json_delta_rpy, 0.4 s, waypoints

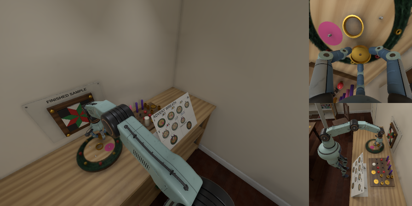R 682 34 86, 1 0 -100, 100 -4 1, 48, tips 0 -32 146, 27 15 146, -28 16 146. Base. Camera 30 148 782, 56 -57 -60, -71 -70 0

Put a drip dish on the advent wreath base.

{"arm": {"position": {"x": 2.8, "y": -0.3, "z": -7.7}, "grip": 0.23, "thumb": {"thumb_x": 0.0, "thumb_y": 11.1, "thumb_z": -3.5}, "index": {"index_x": -14.2, "index_y": -7.3, "index_z": -5.4}, "middle": {"middle_x": 13.0, "middle_y": -10.0, "middle_z": -6.0}}, "base": {"forward": -0.2, "left": 0.1, "turn_left": 0.0}}
